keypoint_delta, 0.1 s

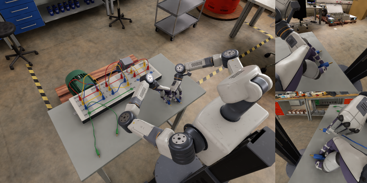R 322 1029 685, 35 77 -54, -83 0 -55, 13, tips 15 27 124, 15 66 125, 6 44 74, -10 40 66, -21 39 59. L 233 985 637, 29 76 -58, -90 0 -44, 1, tips 18 -36 123, 16 -58 124, 7 -45 63, -10 -43 56, -22 -42 51. Base. Camera 1043, 2 81 59, 100 -2 0

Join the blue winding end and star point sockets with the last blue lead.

R500500500495500497504500503t500505499i501494498m500500500r500500499l499500500 L500500500504500502496500498t501480492i504519492m500500500r500500500l500500500 B500500500
